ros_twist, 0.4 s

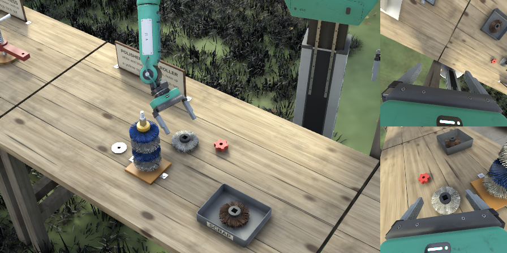R 412 -432 82, 43 67 -61, 84 -54 0, 110. L 475 249 486, 0 0 -100, 0 -100 0, 110. Camera 1862 150 1518, -69 -26 -68, -32 95 -3

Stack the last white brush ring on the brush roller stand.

right_twist: {linear: {x: 0.013, y: 0.021, z: -0.047}, angular: {x: 0.00, y: 0.00, z: 0.00}}
right_gripper: {position: 0.110}
left_twist: {linear: {x: 0.000, y: 0.000, z: 0.000}, angular: {x: 0.00, y: 0.00, z: 0.00}}
left_gripper: {position: 0.110}
